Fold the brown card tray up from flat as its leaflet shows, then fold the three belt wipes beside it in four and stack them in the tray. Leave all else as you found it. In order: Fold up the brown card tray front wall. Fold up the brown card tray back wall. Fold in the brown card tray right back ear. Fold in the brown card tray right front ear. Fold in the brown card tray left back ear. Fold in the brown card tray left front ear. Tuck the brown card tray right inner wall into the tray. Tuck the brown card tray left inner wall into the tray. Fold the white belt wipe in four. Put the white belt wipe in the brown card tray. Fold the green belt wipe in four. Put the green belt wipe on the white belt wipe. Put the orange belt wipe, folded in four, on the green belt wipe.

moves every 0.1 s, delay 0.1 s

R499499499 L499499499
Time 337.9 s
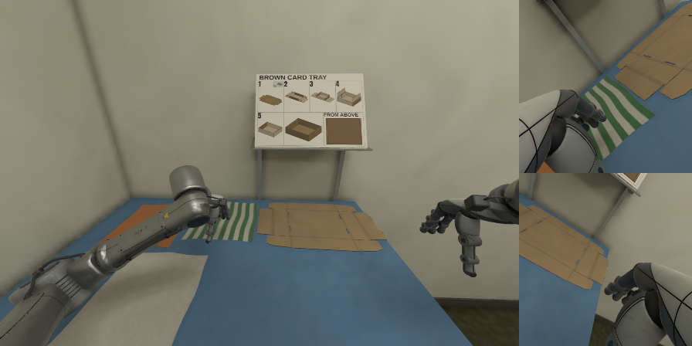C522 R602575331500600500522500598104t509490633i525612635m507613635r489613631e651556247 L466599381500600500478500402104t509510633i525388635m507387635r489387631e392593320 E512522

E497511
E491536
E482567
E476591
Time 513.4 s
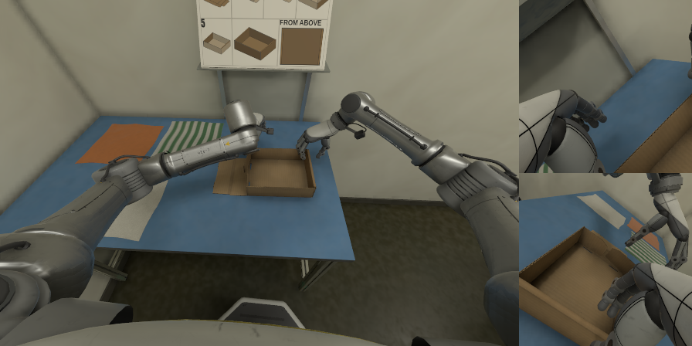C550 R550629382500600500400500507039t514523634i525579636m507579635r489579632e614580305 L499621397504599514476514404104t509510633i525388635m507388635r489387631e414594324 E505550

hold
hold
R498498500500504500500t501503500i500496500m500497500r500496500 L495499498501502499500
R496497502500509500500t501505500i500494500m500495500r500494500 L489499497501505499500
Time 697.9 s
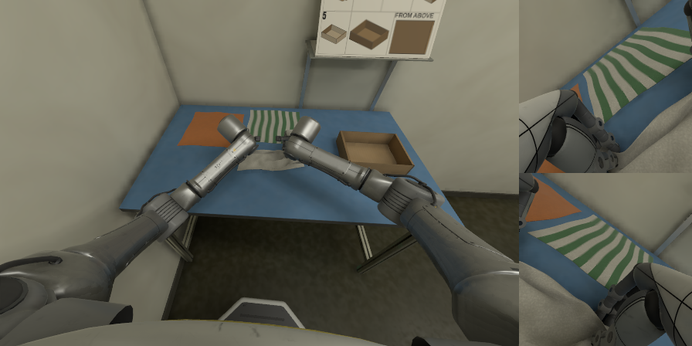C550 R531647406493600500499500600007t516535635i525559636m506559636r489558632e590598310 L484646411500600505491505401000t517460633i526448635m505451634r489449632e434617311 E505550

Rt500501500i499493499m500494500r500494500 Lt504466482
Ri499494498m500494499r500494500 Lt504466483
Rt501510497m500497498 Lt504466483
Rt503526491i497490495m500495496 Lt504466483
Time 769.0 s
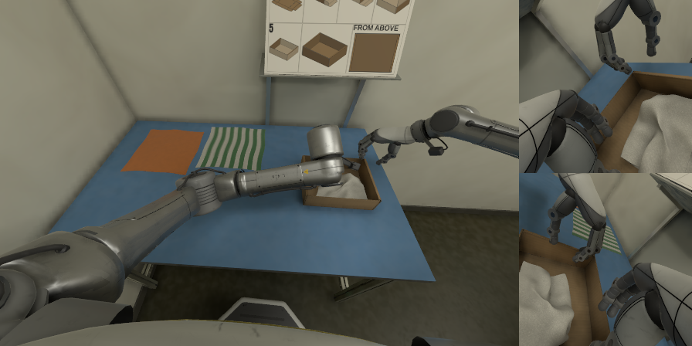C550 R600619368496600506422494562040t514523634i524579635m507579635r489579631e647550270 L558626362502600502455502411044t514479634i525419635m506419635r489419632e462602320 E505550

R507496496500510501500 L508510508499483501500e524495496
R506497496500510501500 L509510508499483500500e522490500
R507496496501511501500 L508511508500484500500e520487502
R506496496501511501500 L505516507500488500500e514487504
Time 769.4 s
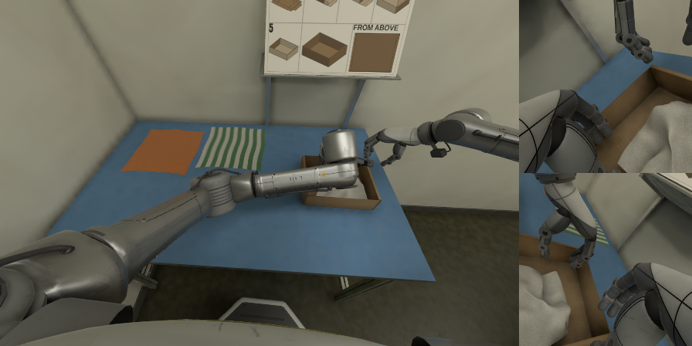C550 R603618367495600506433492574040t514523634i524579635m507579635r489579631e649547266 L562631366500600500479500402044t514479634i525419635m506419635r489419632e471599320 E505550

R506496496500510501500 L503520503500492500500e508490503
R504497497500508501500 L500518501500496500500e504494503
R502498498500505501500 L499513500e501497502
R501499498 L499506500e500498501
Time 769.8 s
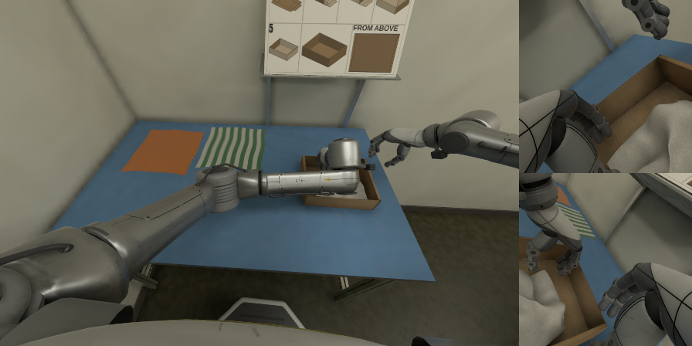C550 R605617366494600507442491581040t514523634i524579635m507579635r489579631e650546263 L563639367500600500486500401044t514479634i525419635m506419635r489419632e472597321 E505550

R500498498501501500500
hold
hold
L499500500500498500500
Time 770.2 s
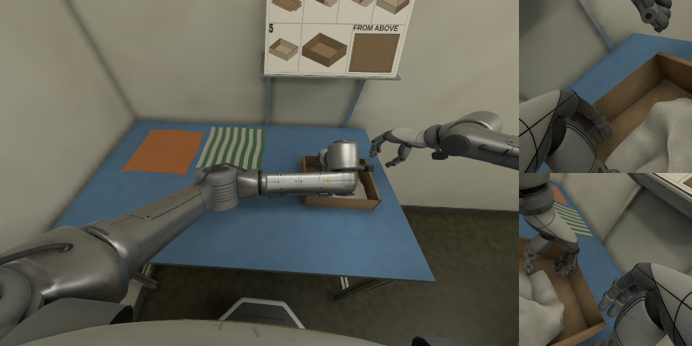C550 R605617366494600508443491582040t514523634i524579635m507579635r489579631e650546262 L563640367500600500486500401044t514479634i525419635m506419635r489419632e472596321 E505550

L499502501500496500500e506495502
L500504502501493500500e508492502
L501505503501492500500e511492500
L501506502500492500500e511493499
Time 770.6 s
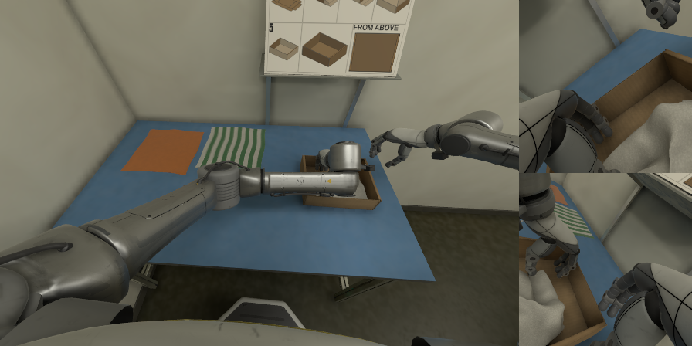C550 R605617366494600508443491582040t514523634i524579635m507579635r489579631e650546262 L564642369500600501495501400044t514479634i525419635m506419635r489419632e475594321 E505550

L500506501500493500500e510494499
L500507501e507496499
L499508500e504496501
L499507499e502495502
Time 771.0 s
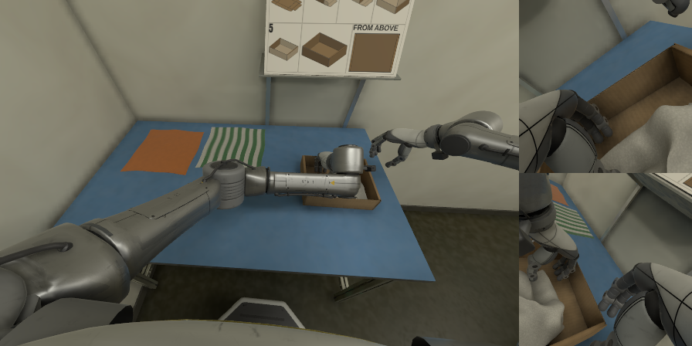C550 R605617366494600508443491582040t514523634i524579635m507579635r489579631e650546262 L564645369499600500501500400044t514479634i525419635m506419635r489419632e477592322 E505550

L499504499e502495502
L499501499e502497501
Le502499500
hold
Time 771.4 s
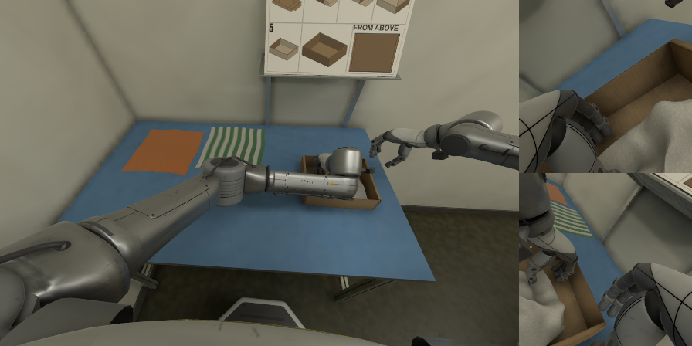C550 R605617366494600508443491582040t514523634i524579635m507579635r489579631e650546262 L564646370500600500501500400044t514479634i525419635m506419635r489419632e477591323 E505550

R499499500
Lt500498500i500501500m500502500r500502500
Lt501495500i500505500m500505500r500505500
Lr500505500e502495502
Li500505500m500505500r500505500
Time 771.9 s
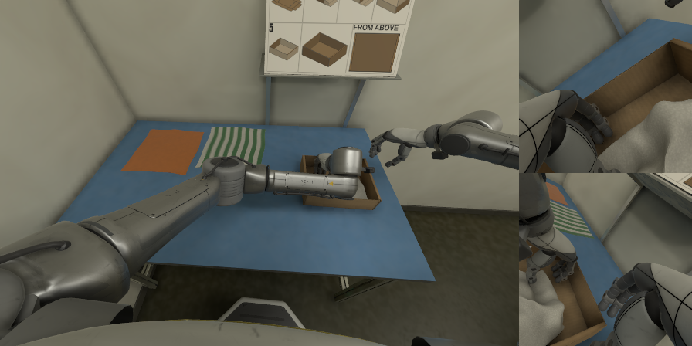C550 R605617366494600508443491582040t514523634i524579635m507579635r489579631e650546262 L564646369500600500501500400039t514477634i525422635m506423635r489423632e477590323 E505550

Lt501496500i500505500m500505500r500505500
Lt501496500i500505500m500505500r500505500
Li500505500m500505500r500506500
Lt501495500i500505500m500505500r500506500
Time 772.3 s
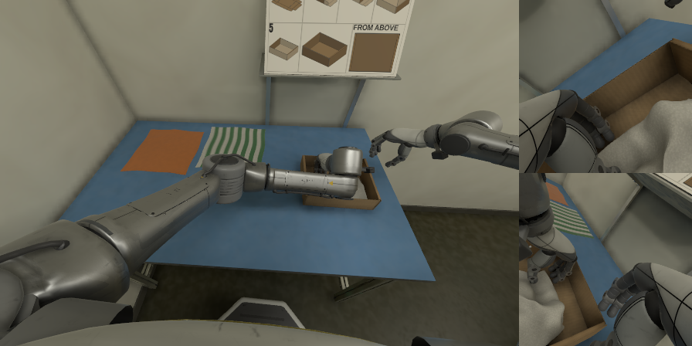C550 R605617366494600508443491582040t514523634i524579635m507579635r489579631e650546262 L564646369500600500501500400030t514475634i525429635m506429635r489429632e477590323 E505550

Lt501495500i500505500m500505500r500506500
Lt501495500i500505500m500505500r500506500
Lt501494500i500505500m500505500r500506500
Lt501494500i500505500m500505500r500506500
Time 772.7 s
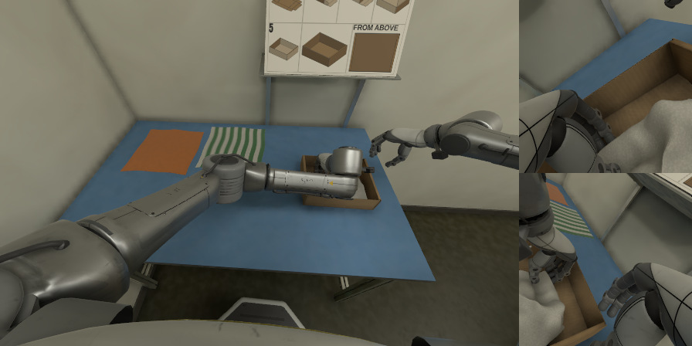C550 R605617366494600508443491582040t514523634i524579635m507579635r489579631e650546262 L564646370500600500501500400020t515471634i525435635m506435635r489437632e477590323 E505550

Lt501494500i500505500m500505500r500506500
Lt501493500i500505500m500505500r500506500
Lt501493500i500506500m500505500r500506500
Lt501492500i500506500m500506500r500505500
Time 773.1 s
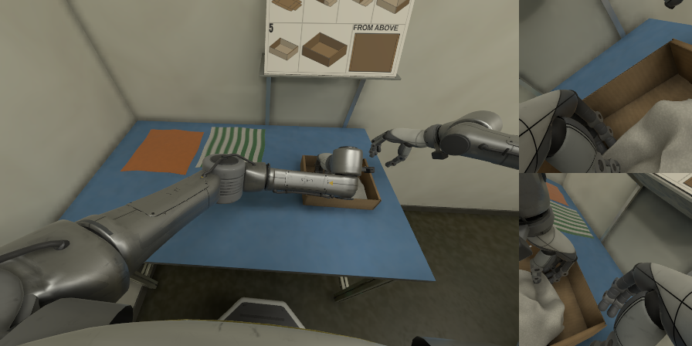C550 R605617366494600508443491582040t514523634i524579635m507579635r489579631e650546262 L564646370500600500501500400010t516467635i525441636m506441636r489444632e477589324 E505550

Lt502491499i500506499m500506499
Lt501494499
Lt502481494i497510497m500507497
Lt504467486i495517493m499510494
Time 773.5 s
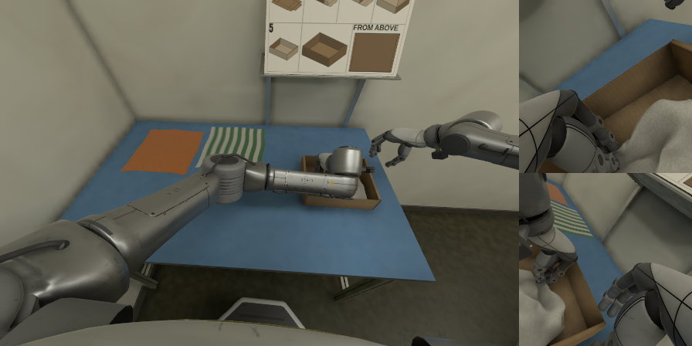C550 R605617366494600508443491582040t514523634i524579635m507579635r489579631e650546262 L564646370500600500501500400002t516463635i526446636m507444636r489448632e477589323 E505550

Lt506459479i494522489m499513493
Lt505460479i494522489e502496501
Lt505460480i494522489
L498501498t505460479e502494502
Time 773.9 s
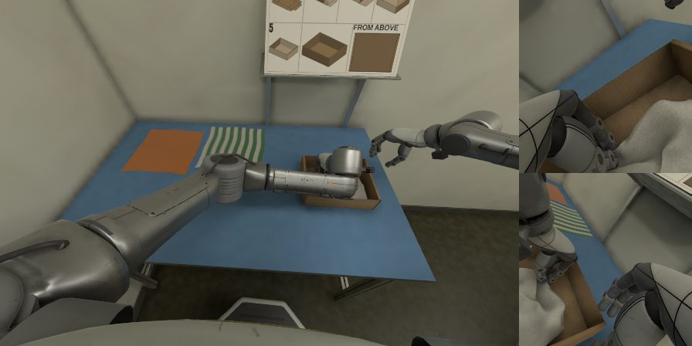C550 R605617366494600508443491582040t514523634i524579635m507579635r489579631e650546262 L564646370500600501501501400000t517459634i525447635m509446635r489448632e477588324 E505550

Lt505460479i493523488m496513493e502493503
Lt505460479e502492503
L499501498t505460479e503493503
L499501498500500500500t505460479e503493503
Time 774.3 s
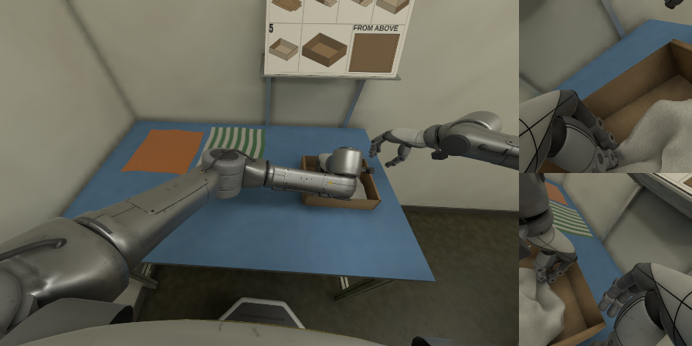C550 R605617366494600508443491582040t514523634i524579635m507579635r489579631e650546262 L564646370500600501501501400000t517459634i526447635m509446636r489448632e476585326 E505550

Lt505460479e503493502
Lt505460479
Lt505460479e503493502
Lt505460479
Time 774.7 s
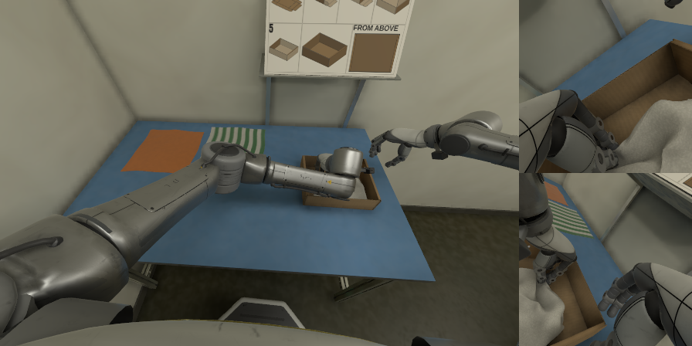C550 R605617366494600508443491582040t514523634i524579635m507579635r489579631e650546262 L564646369500600501501501400000t517459634i526447635m509446636r489448632e477582327 E505550

L499501498t505460479
Lt505460479
L499501497t505460479
Lt505460479
Lt505460479
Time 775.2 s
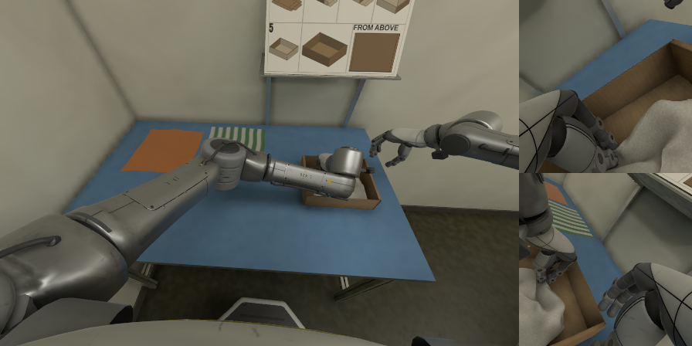C550 R606617366494600508443491582040t514523634i524579635m507579635r489579631e650546262 L564646369500600501501501400000t517459634i526447635m509446636r489448632e477581328 E505550

Lt505460479
Lt505460479
Lt505460479
Lt505460479
Lt505460479
Lt505460479
L499500498t505460479
L499495498t505460479
L498490498500501500500t505460479
L498483498501502500500t505460479
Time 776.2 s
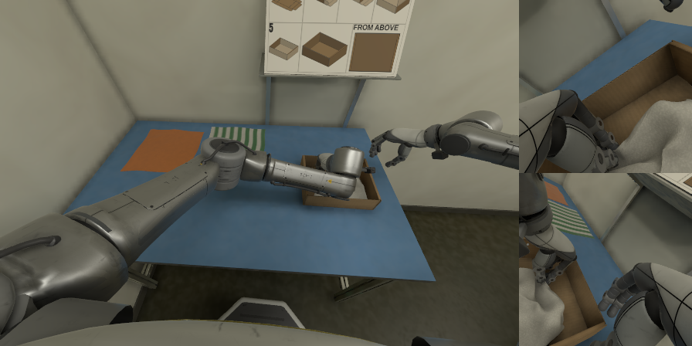C550 R605617366494600508443491582040t514523634i524579635m507579635r489579631e650546262 L564644369500600501501501400000t517459634i526447635m509446636r489448632e476581328 E505550

L498478498501502500500t505460479
L496476498501502500500t505460479
L494476498501502500500t505460479e494487507
L492478498501502500500t505460479e492488507
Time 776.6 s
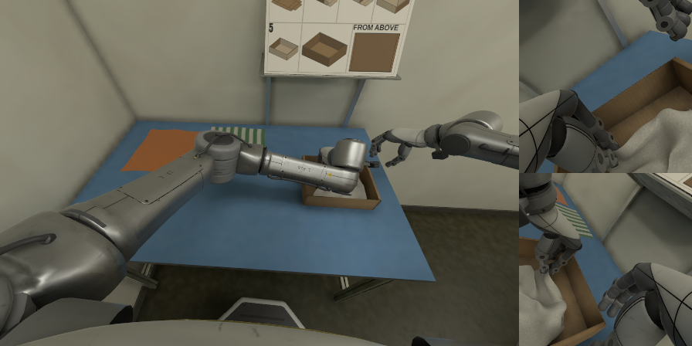C550 R605617366494600508443491582040t514523634i524579635m507579635r489579631e650546262 L563635368500600503498503400000t517459634i526447635m509446636r489448632e473576331 E505550

L491478497501502500500t505460479e491489507
L490478497501503500500t505460479
L489479497t505460479
L487480497500502500500t505460479
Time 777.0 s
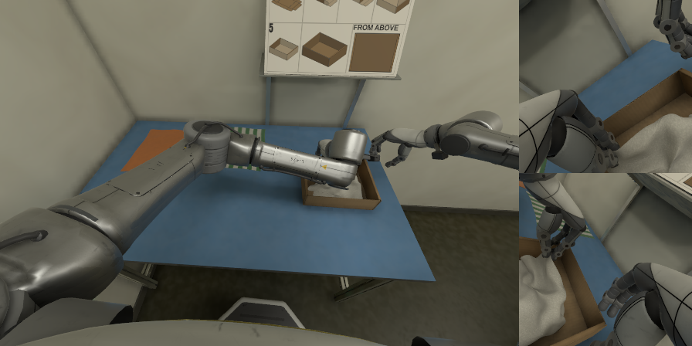C550 R605617366494600508443491582040t514523634i524579635m507579635r489579631e650546262 L559626367500600504494504400000t517459634i526447635m509446636r489448632e467572334 E505550

L485481497501503500500t505460479
L483483497t505460479
L481487498t505460479
L479490498t505460479e482494505
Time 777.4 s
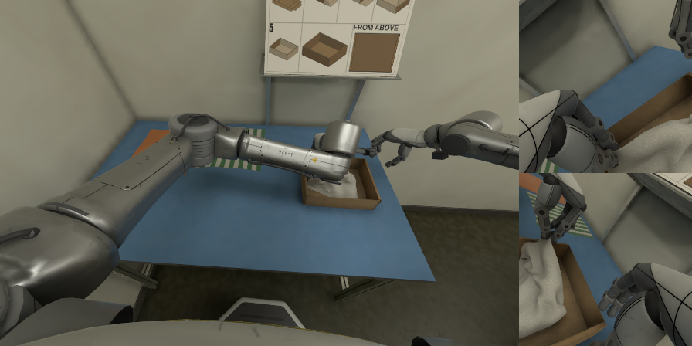C550 R606617366494600508443491582040t514523634i524579635m507579635r489579631e650546262 L552619367501600505492505401000t517459634i526447635m509446636r489448632e459570337 E505550

L478493498t505460479e481493505
L477494498t505460479e480498503
L476494498t505460479e480500502
L476494499t505460479e480499502
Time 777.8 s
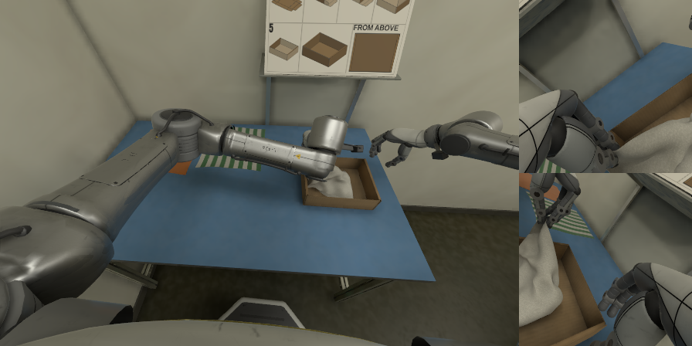C550 R606617366494600508443491582040t514523634i524579635m507579635r489579631e650546262 L543617366501600505492505400000t517459634i526447635m509446636r489448632e450568339 E505550

L477495499t505460479e480498502
L477495498t505460479
L477494498t505460479
L477494498t505460479
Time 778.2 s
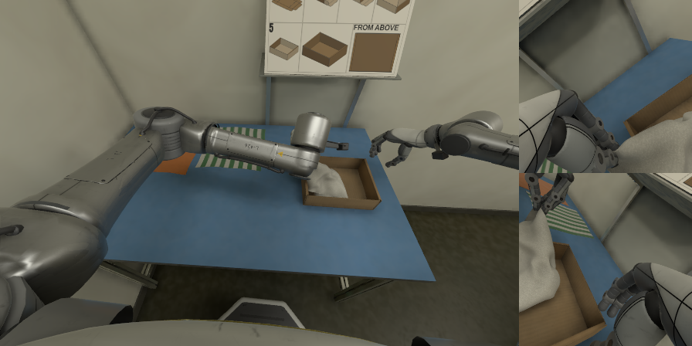C550 R606617366494600508443491582040t514523634i524579635m507579635r489579631e650546262 L533615366501600505492505400000t517459634i526447635m509446636r489448632e440568339 E505550

L477495498t505460479
L482496499t505460479
L488497499t505460479
L493498499t505460479
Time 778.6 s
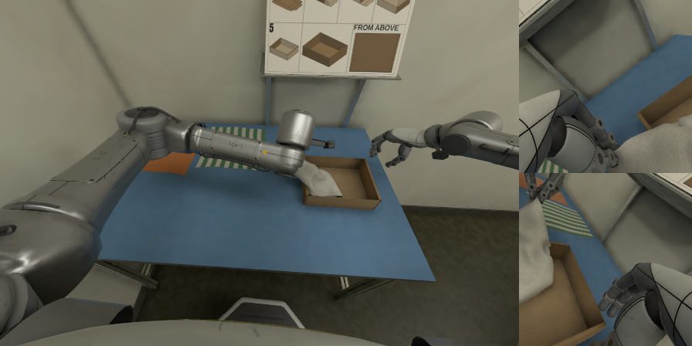C550 R606617366494600508443491582040t514523634i524579635m507579635r489579631e651546262 L526613366501600505492505400000t517459634i526447635m509446636r489448632e434567339 E505550

Lt505460479
Lt505460479
Lt505460479
Lt505460479
Lt505460479
Lt505460479
Lt505460479
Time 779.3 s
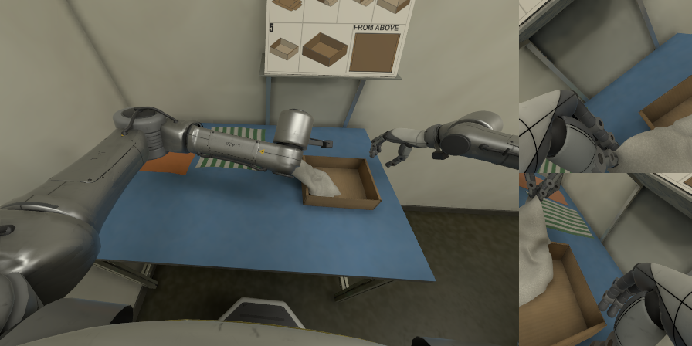C550 R606617366494600508443491582040t514523634i524579635m507579635r489579631e650546262 L525613366500600505492505400000t517459634i526447635m509446636r489448632e433567339 E505550

Lt505460479
Lt505460479
Lt505460479
Lt505460479
Lt505460479
Lt505460479
Lt505460479
Lt505460479
Lt505460479
Lt505460479
Lt505460479
Lt505460479
Lt505460479
Lt505460479
Lt505460479
Lt505460479
Lt505460479
Lt505460479
Lt505460479
L498498499t505460479
L494495497501501500500t505460479
L488490495t505460479e490491501
L482485493501500500500t505460479
L478481492502500500500t505460479
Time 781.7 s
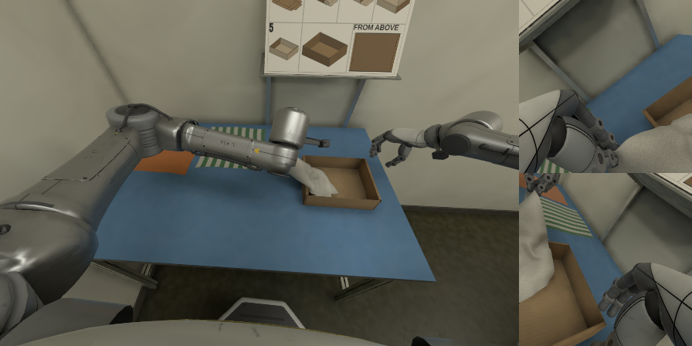C550 R606617366494600508443491582040t514523634i524579635m507579635r489579631e650546262 L521609364501600506491506401000t517459634i526447635m509446636r489448632e429564339 E505550

L476480492t505460479
L475481491501500500500t505460479
L475482491501500500500t505460479
L474483491502500500500t505460479
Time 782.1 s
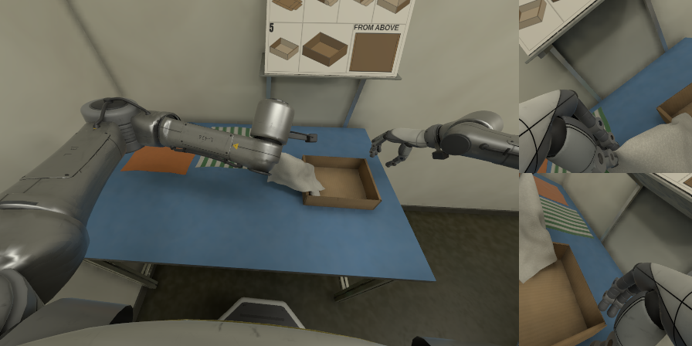C550 R606617366494600508443491582040t514523634i524579635m507579635r489579631e651546262 L511601361501600509491509401000t517459634i526447635m509446636r489448632e419561338 E505550

L473488491t505460479
L471494491t505460479e473495492
L470500492t505460479e472497490
L469503492t505460479e472500488
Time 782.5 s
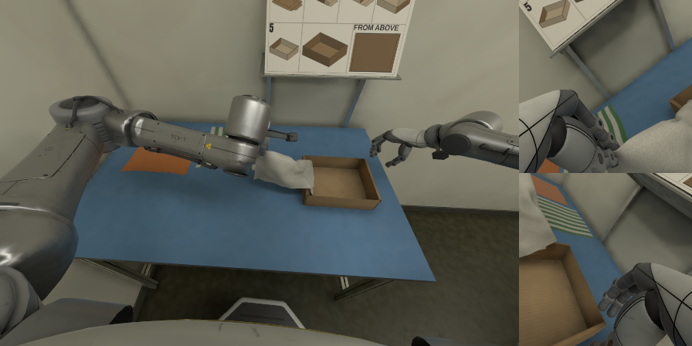C550 R606617366494600508443490582040t514523634i524579635m507579635r489579631e651546262 L499599358501599511491511401000t517459634i526447635m509446636r489448632e407559334 E505550

L470505492t505460479e473499488
L470506492499500500500t505460479e472500486
L470506492t505460479
L470506492499500500500t505460479
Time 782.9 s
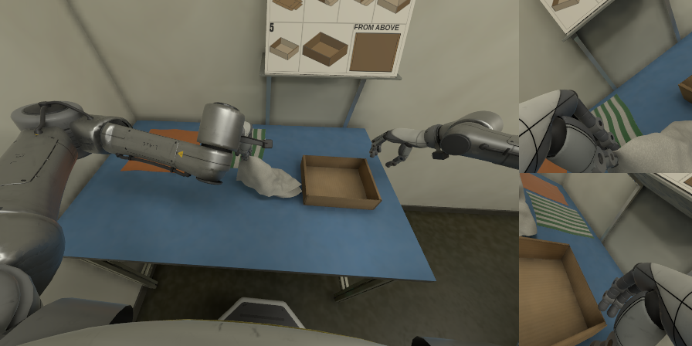C550 R606617366494600508443490582040t514523634i524579635m507579635r489579631e651546262 L486601355501600510491510401000t517459634i526447635m509446636r489448632e394559328 E505550

L470510493t505460479
L471512495499499501500t505460479
L473515496t505460479
L474517497499500500500t505460479
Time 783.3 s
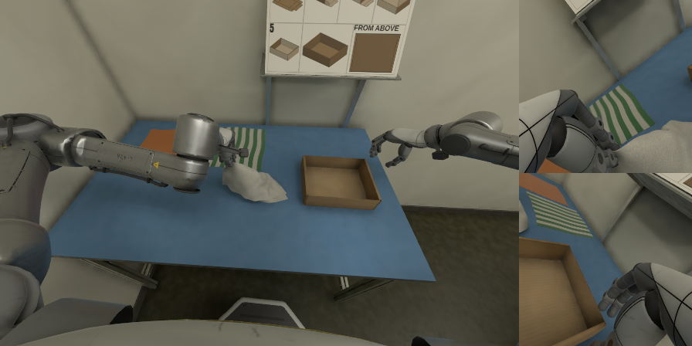C550 R606617366494600508443490582040t514523634i524579635m507579635r489579631e651546262 L475606353500600509491509401000t517459634i526447635m509446636r489448632e382561320 E505550

L475519498t505460479e476502479
L475519498499500500500t505460479
L475519498t505460479
L476519498t505460479
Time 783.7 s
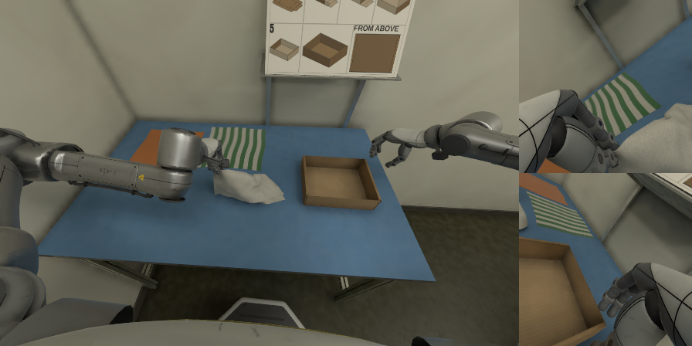C550 R606617366494600508443491582040t514523634i524579635m507579635r489579631e651546262 L464615352500600507491507401000t517459634i526447635m509446636r489448632e373563311 E505550

L476519498t505460479
L475519498499500500500t505460479
L475519498t505460479
L476519498t505460479
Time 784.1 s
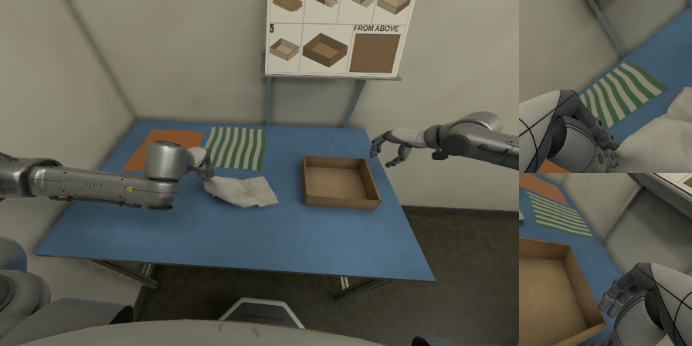C550 R606617366494600508443491582040t514523634i524579635m507579635r489579631e651546262 L454624352500600506491506401000t517459634i526447635m509446636r489448632e365564301 E505550

L476519499t505460479e487497482
L475518499499500500500t505460479
L473516499t505460479
L473515500499500500500t505460479
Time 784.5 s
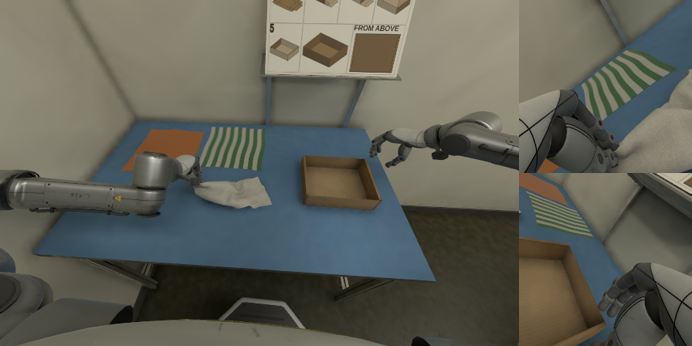C550 R606617366494600508443491582040t514523634i524579635m507579635r489579631e651546262 L443631352500600505491505401000t517459634i526447635m509446636r489448632e359562293 E505550

L472514501t505460479
L473513501499499500500t505460479
L478509501t505460479
L485506500t505460479
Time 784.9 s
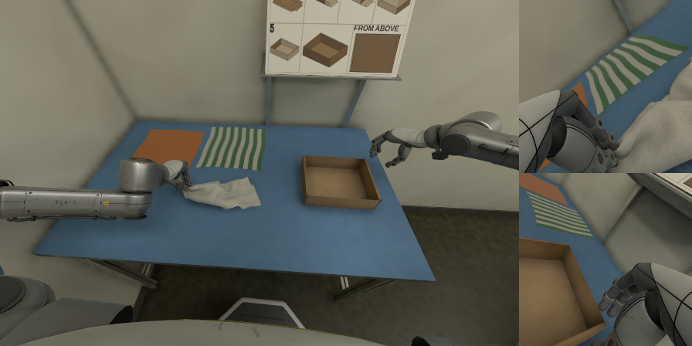C550 R606617367494600508443491582040t514523634i524579635m507579635r489579631e651546262 L432637353500600503491503400000t517459634i526447635m509446636r489448632e355559286 E505550

Lt505460479
L498500499t505460479
L500499499t505460479
Lt505460479
Lt505460479
Lt505460479
L501500499t505460479
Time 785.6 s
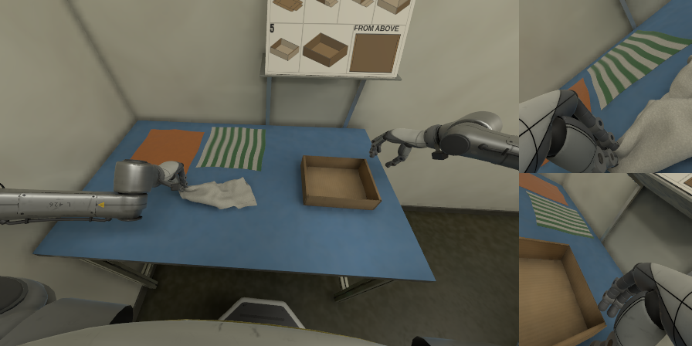C550 R606617367494600508443491582040t514523634i524579635m507579635r489579631e651546262 L430638353500600504492504400000t517459634i526447635m509446636r489448632e354558285 E505550

Lt505460479
Lt505460479
Lt505460479
Lt505460479
Lt505460479
R494499499t500497500i500503500m500503500r500503500 Lt505460479
R485499499499501500500 Lt505460479
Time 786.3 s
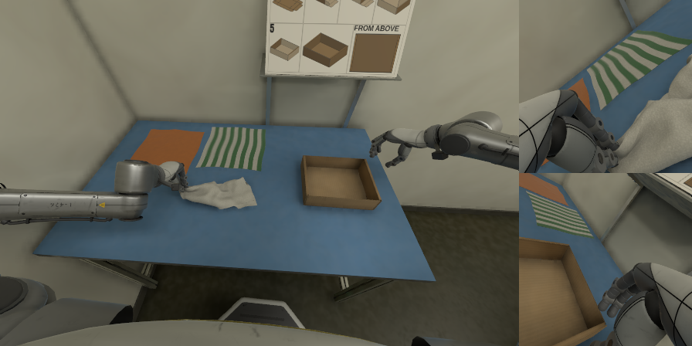C550 R606617367495600508443491582040t514523634i524579635m507579635r489579631e651546263 L431638353500600504492504400000t517459634i526447635m509446636r489448632e355559285 E505550

R473499498499502499500 Lt505460479
R463499498500503499500 Lt505460479
R457499499500503499500 Lt505460479
R455499499500503500500 Lt505460479
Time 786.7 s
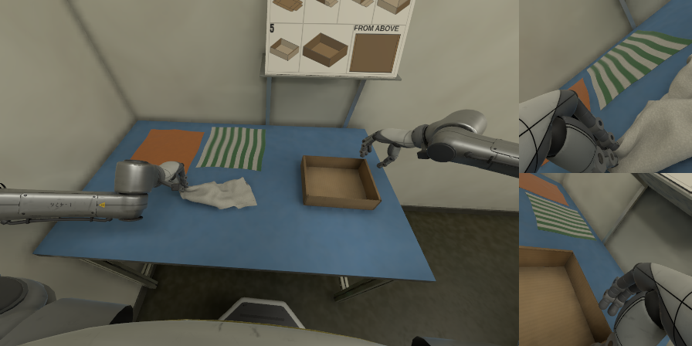C550 R593617366496600507446492584045t514520634i524582635m507582635r489582631e649550267 L431638353500600504492504400000t517459634i526447635m509446636r489448632e355559285 E505550

R455499498499503500500 Lt505460479
R456500498499503500500 Lt505460479
R456499499500503500500 Lt505460479
R455499499500504500500e484520526 Lt505460479
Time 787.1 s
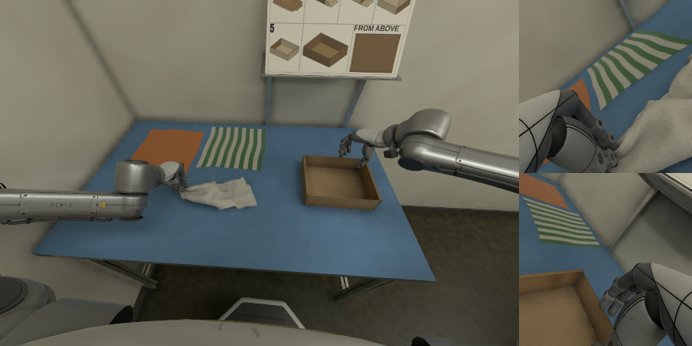C550 R574617366496600505450494586045t514520634i524582635m507582635r489582631e645559276 L431638353500600504492504400000t517459634i526447635m509446636r489448632e355559285 E505550

R456499498500504500500 Lt505460479
R456500498500503499500 Lt505460479
R456502498499503499500 Lt505460479
R457503497499503500500 Lt505460479
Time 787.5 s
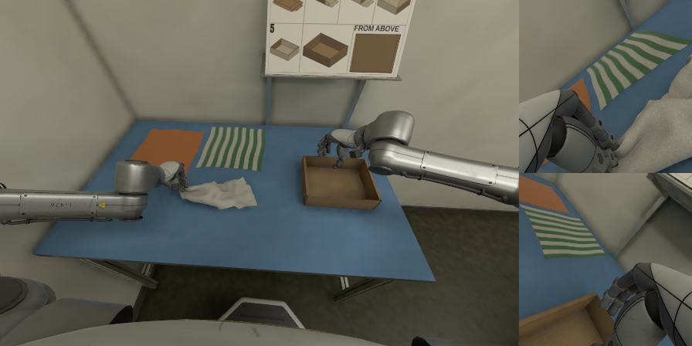C550 R555617366498600505455494589045t514520634i524582635m507582635r489582631e637568287 L431638353500600504492504400000t517459634i526447635m509446636r489448632e355559285 E505550

R457505497500502500500 Lt505460479
R457505497500502500500 Lt505460479
R457506496500503500500e469516527 Lt505460479
R457506496499503500500 Lt505460479
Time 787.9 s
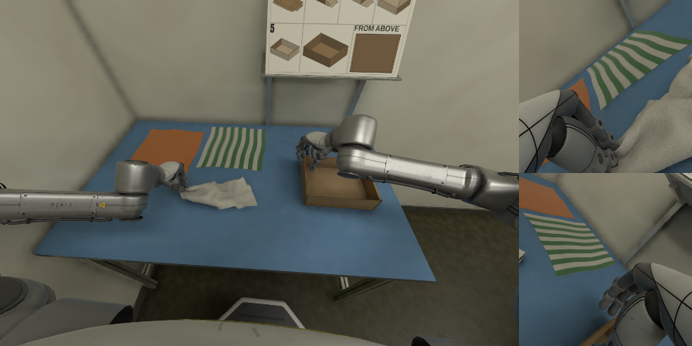C550 R536620365498600504459496591045t514520634i524582635m507582635r489582631e625576298 L431638353500600504492504400000t517459634i526447635m509446636r489448632e355559285 E505550

R457506497499503499500 Lt505460479
R457506497500503499500 Lt505460479
R457506496500503500500 L501499499t505460479
R458506496500503500500 Lt505460479
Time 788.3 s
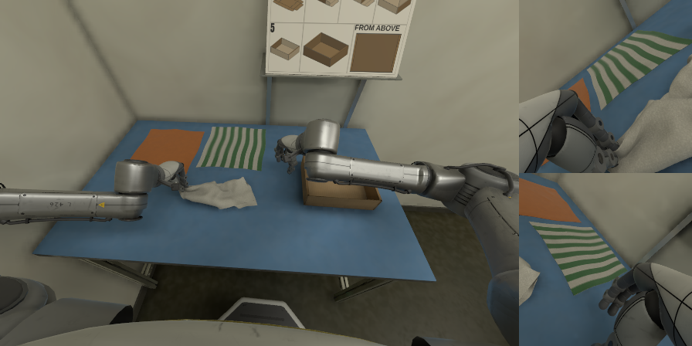C550 R518623364499600503463497593045t514520634i524582635m507582635r489582631e609583308 L431638353500600504492504400000t517459634i526447635m509446636r489448632e355559285 E505550

R458506496500503500500 Lt505460479
R457507496500503500500e459509516 Lt505460479
R458507496500503500500 Lt505460479
R458506497500503500500 Lt505460479
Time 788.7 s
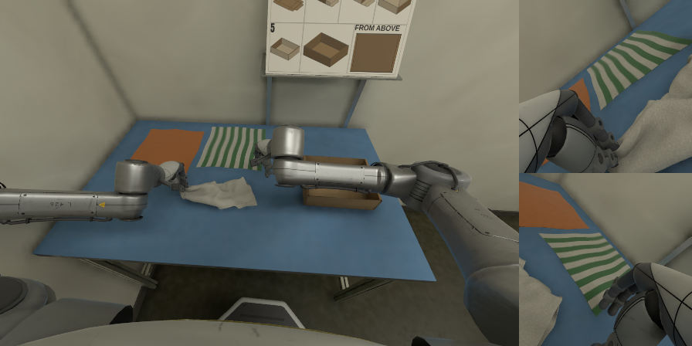C550 R499626363499600502467498595045t514520634i524582635m507582635r489582631e591587315 L431638353500600504492504400000t517459634i526447635m509446636r489448632e355559285 E505550

R460511497499502500500 Lt505460479
R463516499500502500500 Lt505460479
R470519500e469509502 Lt505460479
R482519501 Lt505460479
